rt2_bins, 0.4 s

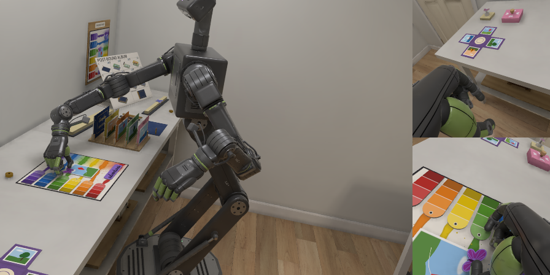R 479 163 10, -29 9 -95, 32 95 -1, 30, tips 15 16 107, 16 79 108, 6 43 74, -10 40 66, -22 39 59. L 170 561 163, 18 -30 -94, -87 -50 -1, 19, tips 15 -24 124, 15 -71 125, 7 -43 74, -10 -40 66, -21 -39 59. Base. Camera 332 1524 727, -24 -90 -36, -97 19 16

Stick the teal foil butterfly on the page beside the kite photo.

0 131 116 176 126 127 81 173 129 128 128 128 128 128 128 128 128 128 128 128 128 128 128 128 128 128 128 128 128 206 128 128 128 128 128 128 128 128 128 128 128 128 128 128 128 128 128 128
